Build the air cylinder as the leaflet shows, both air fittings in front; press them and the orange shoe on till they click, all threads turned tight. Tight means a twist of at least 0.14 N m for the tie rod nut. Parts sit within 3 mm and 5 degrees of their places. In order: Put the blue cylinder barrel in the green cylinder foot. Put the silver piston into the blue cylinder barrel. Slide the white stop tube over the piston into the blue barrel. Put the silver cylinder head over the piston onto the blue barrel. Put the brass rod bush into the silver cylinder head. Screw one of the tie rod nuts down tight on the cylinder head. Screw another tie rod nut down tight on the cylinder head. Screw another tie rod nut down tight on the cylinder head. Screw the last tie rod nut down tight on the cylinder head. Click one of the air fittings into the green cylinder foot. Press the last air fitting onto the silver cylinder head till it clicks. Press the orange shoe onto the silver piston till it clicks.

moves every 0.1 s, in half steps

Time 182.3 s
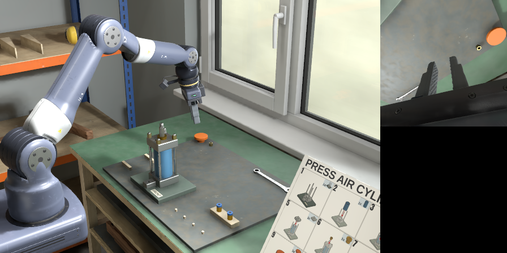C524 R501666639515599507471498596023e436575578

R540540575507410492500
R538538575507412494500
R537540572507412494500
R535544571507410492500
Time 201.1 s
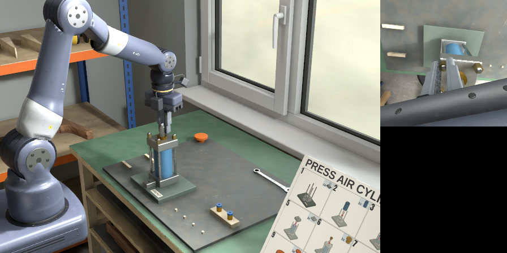C524 R474660605500600500582499443012e421557557

hold
hold
R498498499502500501510
R498498499502500501508
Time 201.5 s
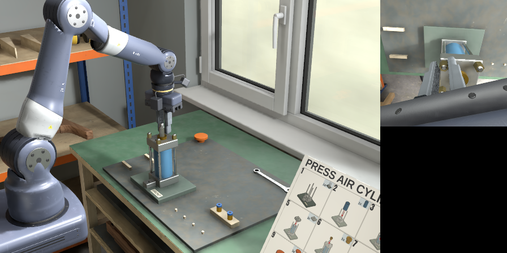C524 R474660605500600500581500441020e421557557

hold
hold
R501500498500492500500
R501500498500452500500
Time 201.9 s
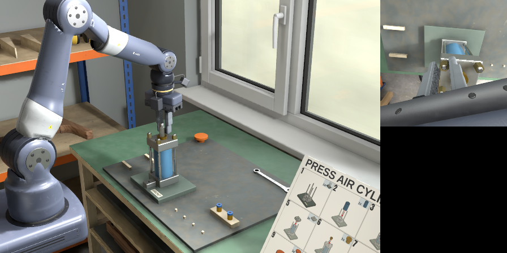C524 R474660605500600500585500448020e421557557

R499498497500408500500
R499498497500388500500
R501498498500386500500
R501500498500386500500
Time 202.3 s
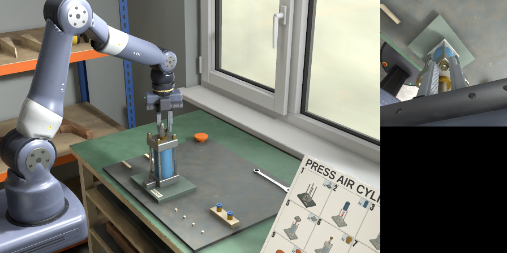C524 R474660605500600499596500527020e421557557

R499500497502386501500
R498500499502384501500
R500498500503384499500
R501498498501386498500
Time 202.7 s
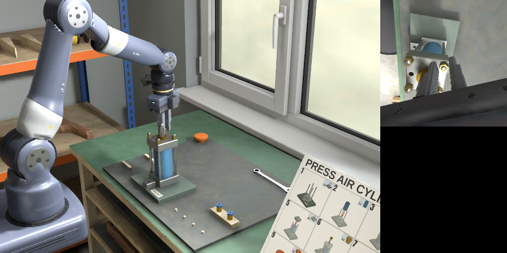C524 R474660605500600500540500591020e421557557

R499498497500386500500
R499500497500386500500
R501500498502386501500
R501498498502384501500
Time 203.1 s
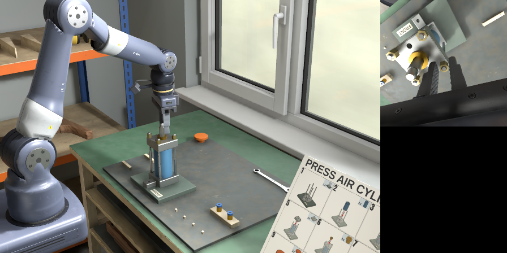C524 R474660605500600500457500590020e421557557

R498500499500384500500
R498500499501386498500
R499498497501386498500
R501498498500384500500
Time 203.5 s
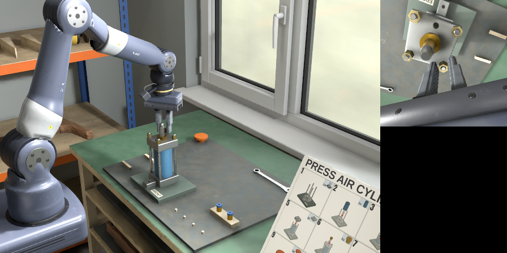C524 R474660605500600500403500524020e421557557

R501500498500384500500
R501500498502386501500
R499498497502386501500
R498498499501386498500
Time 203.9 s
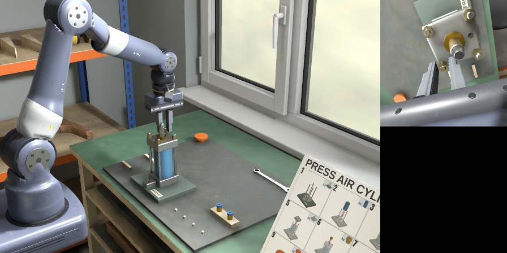C524 R474660605500600500419500441020e421557557

R498498499501386498500
R501498498500388500500
R501500498500394500500
R499500497500434500500
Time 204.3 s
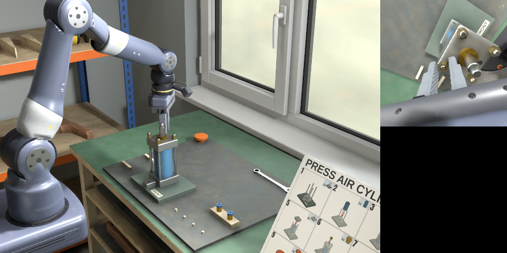C524 R474660605500600500486500401020e421557557

R498498499500476500500
hold
hold
R501500498502502501480
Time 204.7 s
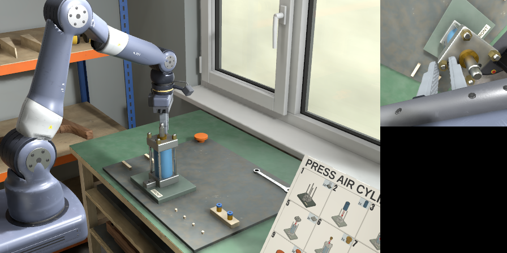C524 R474660605500600500490500400020e421557558

hold
R499500497500500500500
hold
R499498497500508500500
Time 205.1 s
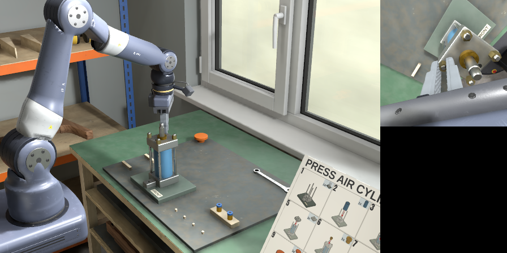C524 R474660605500600500489500401012e421557557

R499498497500548500500
R499498497498592499500
R499498497498612499500
R499498497500614500500
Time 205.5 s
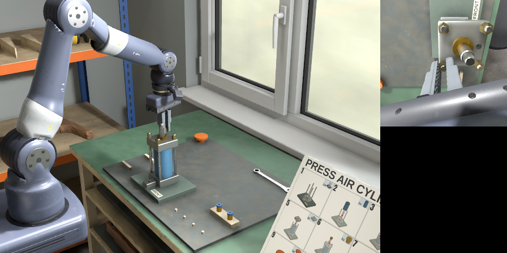C524 R474660605500600500429500430012e421557557

R499498497500614500500
R499498497497614501500
R499498497499614502500
R499498497499614502500
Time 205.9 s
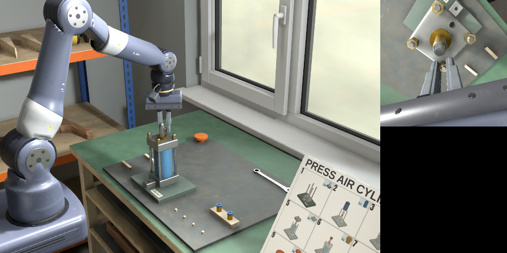C524 R474660605500600500400500509012e421557557

R499498497499614502500
R499498497499616502500
R499498497499616502500
R499498497499614502500
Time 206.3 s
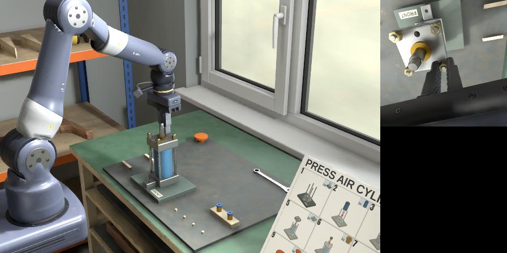C524 R475660605500600500443500582012e421557557

R497498497499614502500
R497498497499614502500
R497498497499614502500
R499498497499614502500
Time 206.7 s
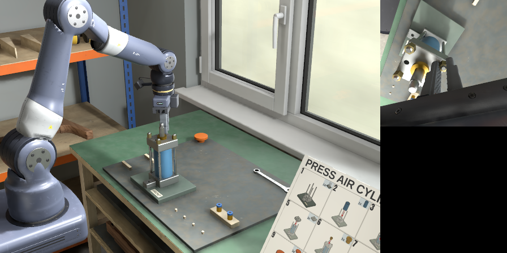C524 R475660605501600500525500597012e421557557

R499498497499616502500
R499498497499616502500
R499498497499614502500
R499498497500616500500
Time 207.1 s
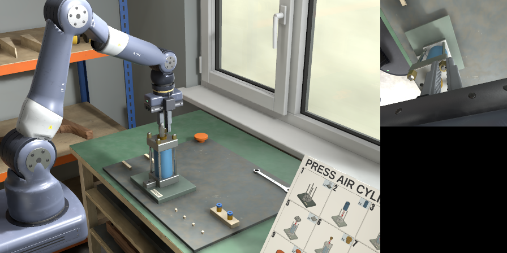C524 R474660605500600500591500542012e421557557

R499500497500614500500
R499500497499614502500
R499498497499616502500
R499498497499608502500
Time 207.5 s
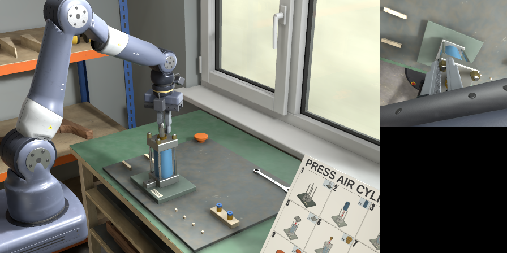C524 R474660605500600500591500458012e421557557

R499498497499566502500
R499498497500522500500
hold
hold
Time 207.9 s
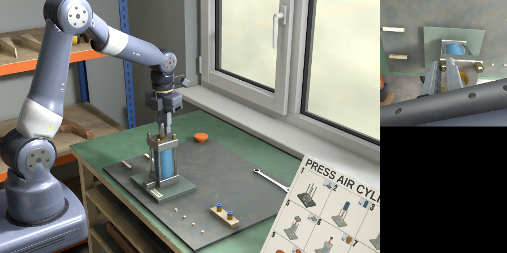C524 R474660605500600500581500442012e421557557

R499498497500500500510
R499498497500500500508
hold
hold
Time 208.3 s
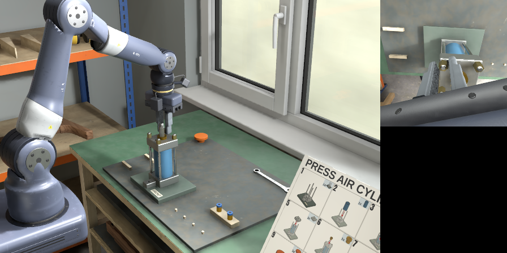C524 R474660605500600500581500441020e421557557

R500500500500492500500
R500500500500452500500
R498500499500408500500
R499498497500388500500
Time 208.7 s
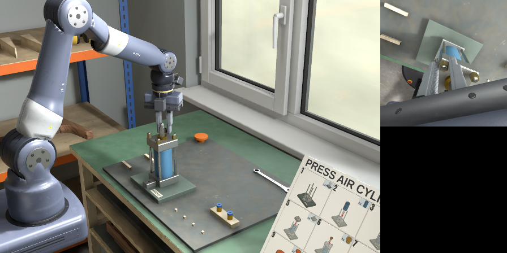C524 R474660605500600500599500485020e421557557

R499498497500386500500
R501498498502386501500
R500498500502386501500
R501500498501386498500
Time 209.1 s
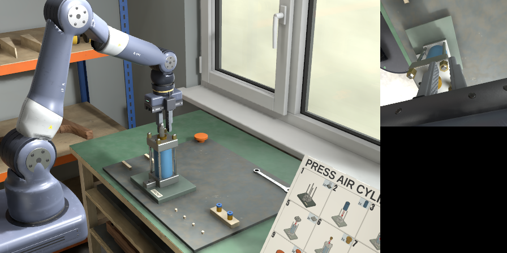C524 R474660605500600500575500566020e421557557

R499500497501384498500
R498498499502386501500
R498498499500386500500
R501500498500386500500
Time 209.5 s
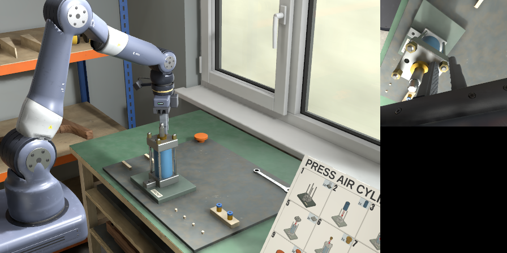C524 R474660605500600500509500600020e421557557

R501500498500386500500
R501498498500384500500
R499498497502386501500
R499498497502388501500
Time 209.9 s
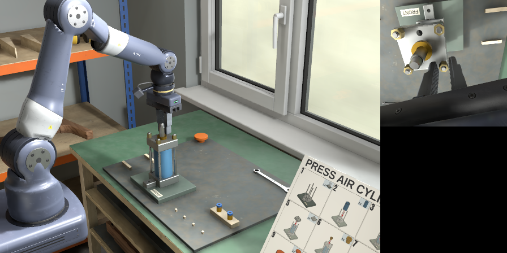C524 R474660605500600500422500563020e421557557

R499500497501386498500
R500500500501386498500
R500498500500386500500
R499498497500386500500
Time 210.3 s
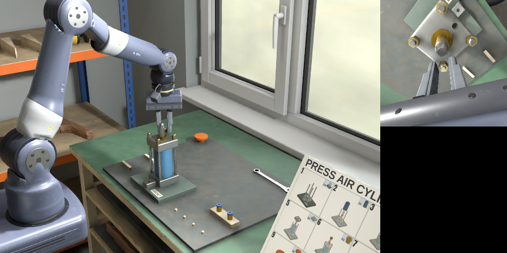C524 R474660605500600500402500481020e421557557

R499500497500386500500
R501500498500386500500
R500498500502384501500
R498498499502386501500
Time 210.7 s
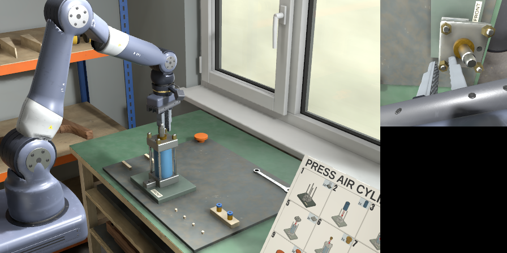C524 R474660605499600500452500412020e421557558

R499498497501394498500
R501500498501434498500
R501500498500476500500
hold
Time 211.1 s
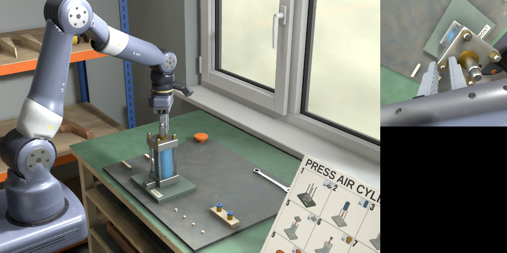C524 R474660605500600499490499400020e421557558

hold
R498498499502500501480
hold
hold
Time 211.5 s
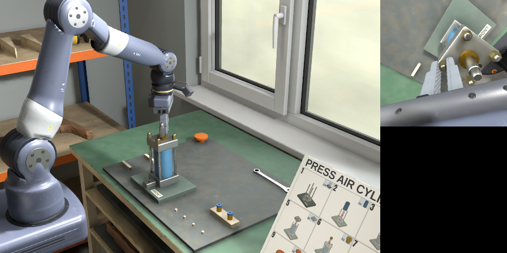C524 R474660605500600500490500400012e421557557

hold
R501498498500508500500
R501498498498550499500
R501498498498592499500
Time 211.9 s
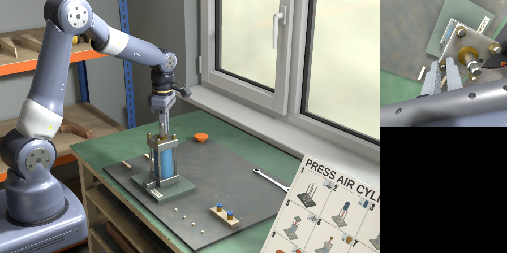C524 R474660605500600500465500406012e421557557

R499498497500610500500
R499498497500614500500
R499500497498616499500
R500500496497614501500
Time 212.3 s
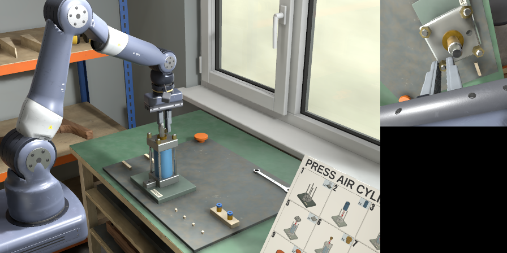C524 R474660605500600500406500466012e421557557

R500498496499614502500
R500498496499614502500
R498498495499614502500
R497498497499614502500
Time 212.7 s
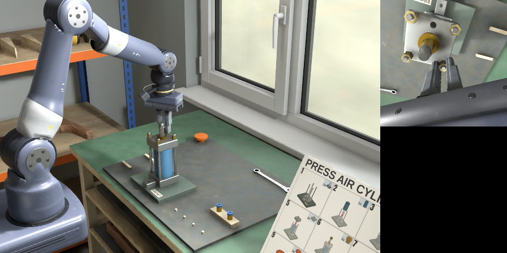C524 R475660605501600500413500550012e421557557

R497498497499614502500
R497498497499616502500
R497498497499614502500
R497498497499614502500
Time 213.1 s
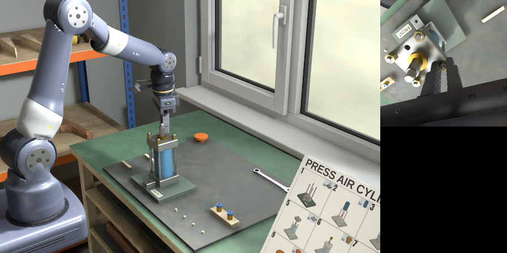C524 R475660605501600500482500598012e421557557

R497498497499614502500
R497498497499616502500
R496498499499616502500
R496498499501614503500
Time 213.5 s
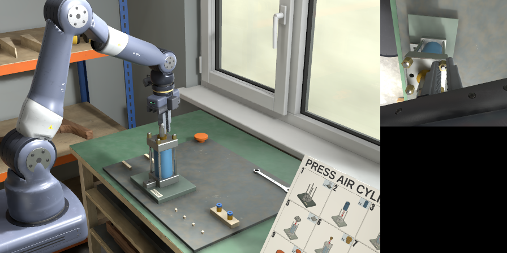C524 R475660605501600500564500576012e421557557

R496498499501614503500
R496498499499614502500
R498500499499614502500
R498500499499616502500
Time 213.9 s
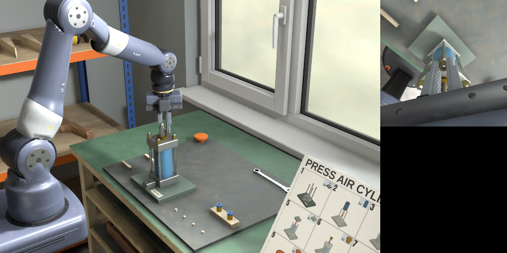C524 R474660605500600500600500500012e421557557

R498498499500616500500
R498498499500608500500
R498498499500566500500
R498498499500522500500
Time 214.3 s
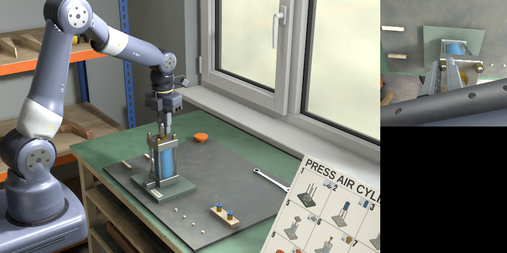C524 R474660605500600500581500442012e421557557

hold
hold
R498498499500500500510
R500498500500500500508
hold
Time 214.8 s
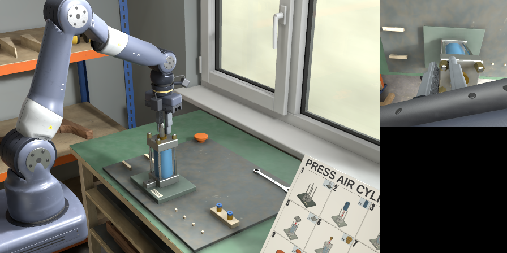C524 R474660605500600500581500441021e421557557

R499500497
R499500497500474500500
R501498498500428500500
R501498498500396500500
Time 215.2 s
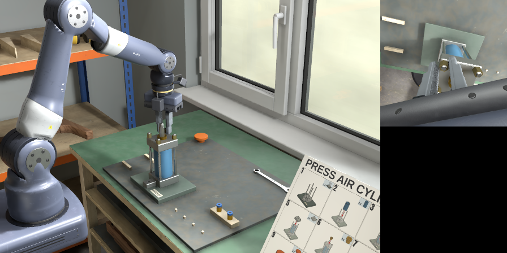C524 R474660605500600500593500464020e421557558

R499500497502388501500
R499500497502386501500
R501498498500386500500
R501498498500386500500
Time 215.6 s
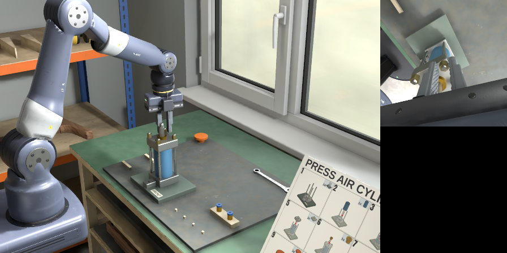C524 R474660605500600500588500548020e421557558

R498500499502386501500
R498500499502386501500
R501498498501386498500
R501498498501386498500
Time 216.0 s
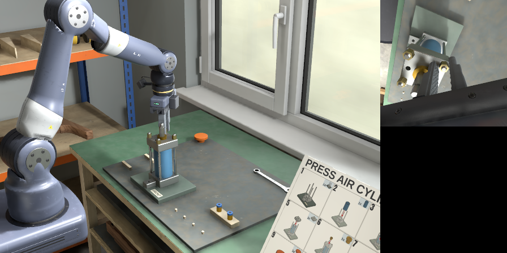C524 R474660605500600500520500598020e421557558

R499498497500386500500
R499500497500386500500
R500500500502384501500
R498498499502386501500
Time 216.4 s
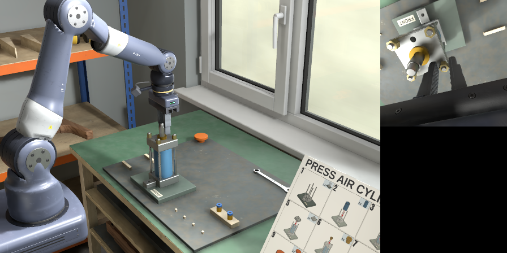C524 R474660605500600500438500578020e421557558

R499498497500386500500
R499498497500386500500
R501500498500384500500
R501500498501384498500
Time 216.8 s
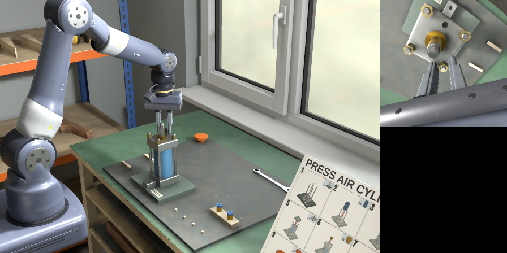C524 R474660605500600500400500502020e421557558

R500500500503386499500
R498498499502386501500
R499498497500386500500
R501498498501386498500
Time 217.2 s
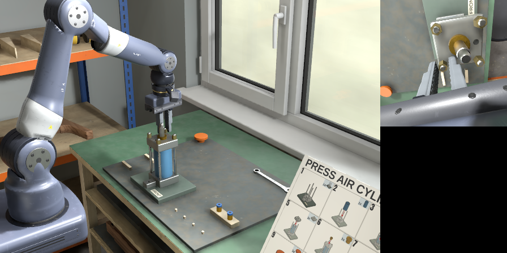C524 R474660605500600500434500425020e421557558

R501498498501386498500
R499500497500412500500
R498500499500458500500
R500500500500490500500
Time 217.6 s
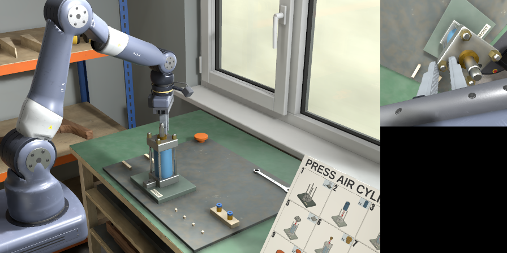C524 R474660605500600500489500401020e421557558

hold
R499498497
hold
hold
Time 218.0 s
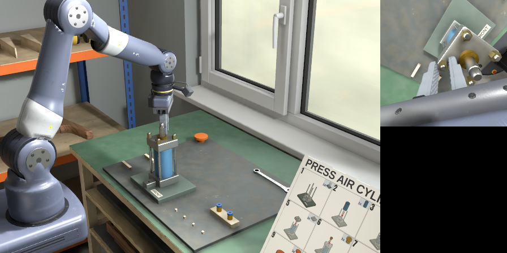C524 R474660605500600500490500401020e421557558

R499498497
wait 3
R501498498500500500480
hold
hold
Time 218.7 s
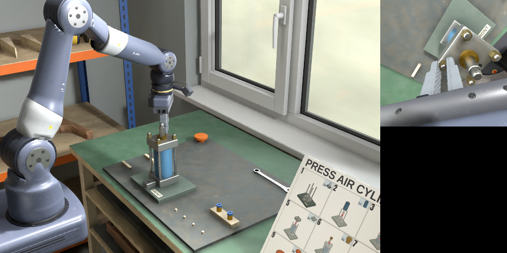C524 R474660605500600500490500401013e421557557

hold
hold
hold
R499500497500526500500
R499500497500572500500
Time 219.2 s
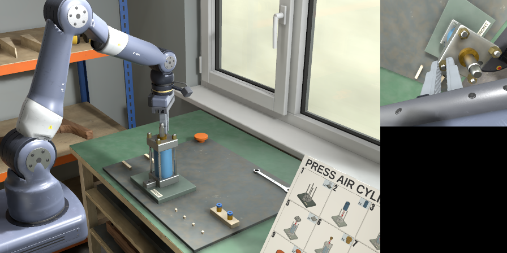C524 R474660605500600500474500403012e421557557

R499500497500604500500
R499500497500614500500
R500500496500614500500
R500500496499616502500
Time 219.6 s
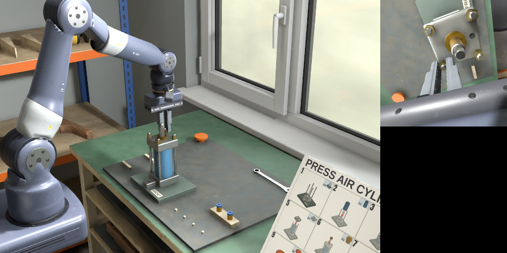C524 R474660605500600500410500457012e421557557

R498500495499616502500
R498500495499616502500
R498500495499616502500
R498500495499616502500
